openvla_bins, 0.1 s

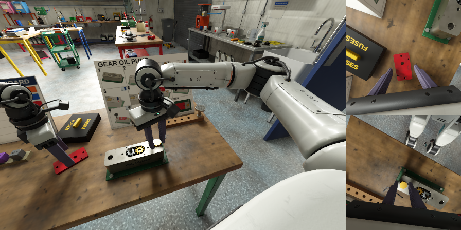R -59 101 475, 0 76 65, -80 39 -46, 36. L -398 150 479, 0 76 65, 70 46 -54, 76. Base. Camera 465, 0 -76 -65

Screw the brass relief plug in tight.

128 128 128 128 122 123 72 128 128 128 128 128 128 151 128 128 128
